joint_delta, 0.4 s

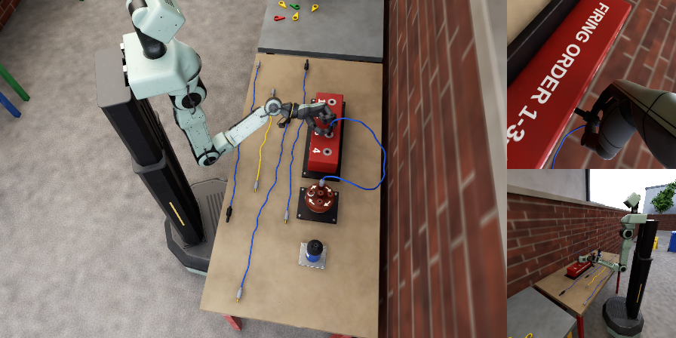R joints -11 -5 121 -49 -49 -40, 608 -76 1004, 46 -87 -19, 88 47 -1, 6, tips 23 38 128, 24 71 130, 8 54 75, -14 53 66. Torso joints 646. Base. Camera 142 -889 2345, 7 48 -88, 97 -25 -6

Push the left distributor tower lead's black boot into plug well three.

R500498497496504507494t503523488i504480487m500500501r500499501 B500500500
